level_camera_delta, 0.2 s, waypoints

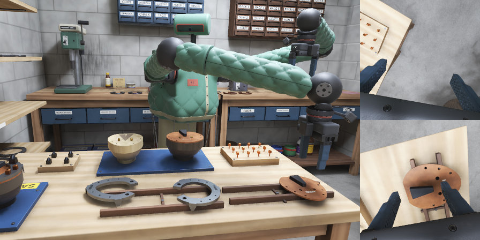R 394 282 704, -1 100 1, 16 1 -99, 70. L 498 57 1062, 0 100 0, 90 0 43, 110. Base. Camera 1198, 1 24 97, 100 -2 0

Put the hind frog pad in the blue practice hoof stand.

R499500499500500500500 L500500500 B500500500
